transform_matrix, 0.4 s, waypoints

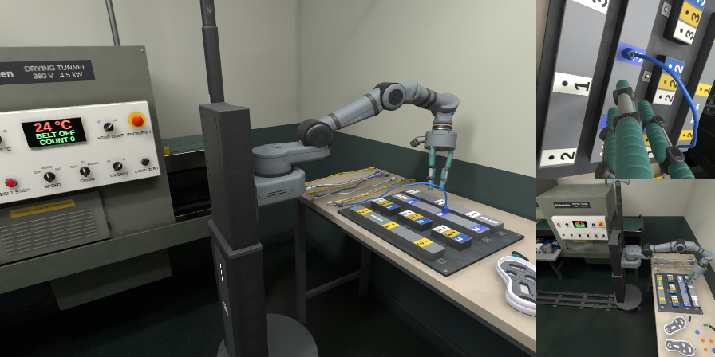R 604 -224 964, -30 -23 -92, -42 -84 35, 30. Base. Camera -355 -874 1385, 39 86 -34, 90 -43 -5
matrix: 0.855 -0.419 -0.304 0.604 -0.493 -0.838 -0.233 -0.224 -0.157 0.349 -0.924 0.964; gripper: 0.030
base: 0.000 0.000 0.000

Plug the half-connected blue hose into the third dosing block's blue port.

matrix: 0.943 -0.021 -0.333 0.567 -0.044 -0.997 -0.060 -0.160 -0.331 0.071 -0.941 0.948
base: -0.001 0.000 0.000
